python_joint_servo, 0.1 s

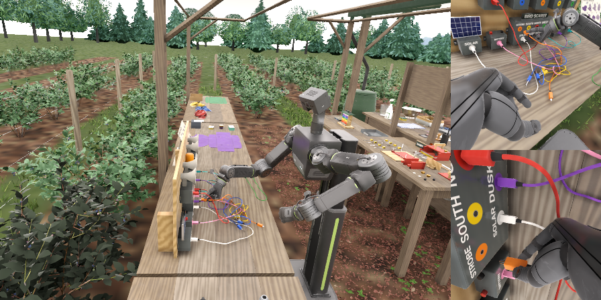R joints 37 3 -37 76 31 -60 162, 637 59 910, 65 75 -15, -2 -18 -98, 2, tips 12 28 105, 14 47 106, 5 38 53, -9 36 47, -18 35 43. L joints 39 117 -72 115 -18 54 141, 272 374 1021, -36 -66 -66, -93 33 18, 11, tips 12 -23 105, 13 -56 105, 5 -37 62, -8 -34 56, -18 -33 50. Torso joints 759. Base. Camera 668 1474 1739, -8 -93 -35, -100 7 5
right.servo_j([0.643, 0.051, -0.642, 1.323, 0.535, -1.051, 2.835])
right.gripper.move(0.002)
right.move_thumb(0.012, 0.028, 0.105)
right.move_index(0.014, 0.047, 0.106)
right.move_middle(0.005, 0.038, 0.053)
right.move_ring(-0.009, 0.036, 0.047)
right.move_little(-0.018, 0.035, 0.043)
left.servo_j([0.675, 2.038, -1.265, 2.011, -0.322, 0.951, 2.456])
left.gripper.move(0.011)
left.move_thumb(0.012, -0.023, 0.105)
left.move_index(0.013, -0.056, 0.105)
left.move_middle(0.005, -0.037, 0.062)
left.move_ring(-0.008, -0.034, 0.056)
left.move_little(-0.018, -0.033, 0.050)
torso.move(0.759)
base.move(0.000, 0.000, 0.000)

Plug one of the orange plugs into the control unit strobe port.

right.servo_j([0.684, 0.011, -0.623, 1.224, 0.521, -1.029, 2.850])
right.gripper.move(0.000)
right.move_thumb(0.015, 0.050, 0.096)
right.move_index(0.018, 0.025, 0.096)
right.move_little(-0.018, 0.034, 0.044)
left.gripper.move(0.010)
left.move_index(0.013, -0.055, 0.105)
left.move_ring(-0.008, -0.034, 0.055)
